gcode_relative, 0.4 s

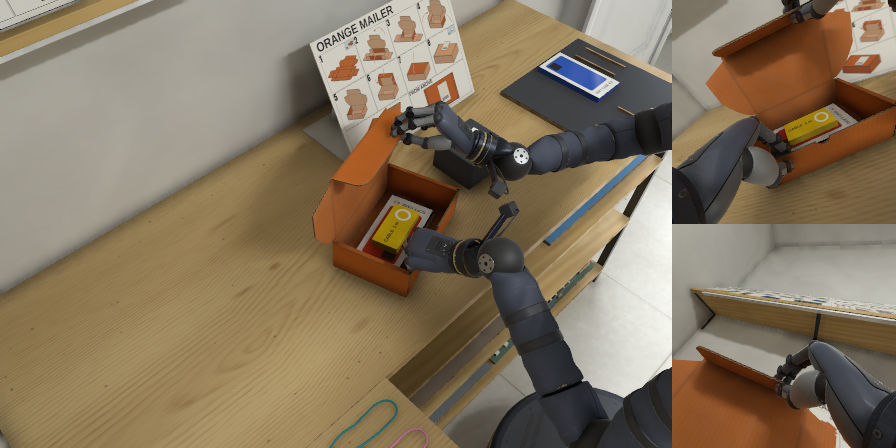R 638 -84 1088, 91 31 -28, 29 -1 96, 0, tips 14 41 124, 24 53 125, 6 54 125, -10 43 56, -22 42 51. L 527 32 914, 22 -27 -94, -97 0 -23, 0, tips 15 -40 124, 23 -51 126, 7 -52 124, -10 -43 56, -22 -42 51. Base. Camera 348 742 1855, 29 -58 -76, -89 -45 0

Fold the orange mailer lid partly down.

T1 G91 G1 X-15.3 Y1.3 Z12.5 A0.0 B5.4 C0.1 S0.4
T1 M100 (thumb) 1.5 1.1 -0.5
T1 M100 (index) -0.4 -1.1 -1.4
